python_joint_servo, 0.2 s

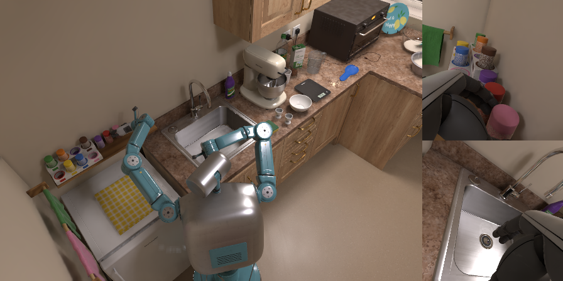R joints 137 14 -82 117 -90 98 -78, 410 3 1074, 0 0 -100, 100 0 0, 96, tips 15 -12 123, 21 106 124, 4 106 125. L joints -45 147 62 65 53 -103 162, 679 475 1144, 68 49 -55, 59 -81 0, 51, tips 15 -14 124, 22 -79 125, 4 -80 125. Torso joints 191. Base. Camera -638 98 2399, 65 -8 -75, -19 -98 -6
right.servo_j([2.393, 0.252, -1.428, 2.038, -1.568, 1.711, -1.359])
right.gripper.move(0.096)
right.move_thumb(0.015, -0.012, 0.123)
right.move_index(0.021, 0.106, 0.124)
right.move_middle(0.004, 0.106, 0.125)
left.servo_j([-0.789, 2.559, 1.075, 1.126, 0.927, -1.796, 2.829])
left.gripper.move(0.051)
left.move_thumb(0.015, -0.014, 0.124)
left.move_index(0.022, -0.079, 0.125)
left.move_middle(0.004, -0.080, 0.125)
torso.move(0.191)
base.move(0.000, 0.000, 0.000)

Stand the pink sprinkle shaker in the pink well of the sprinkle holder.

right.servo_j([2.394, 0.252, -1.427, 2.037, -1.567, 1.712, -1.360])
left.servo_j([-0.813, 2.559, 1.096, 1.101, 0.903, -1.784, 2.818])
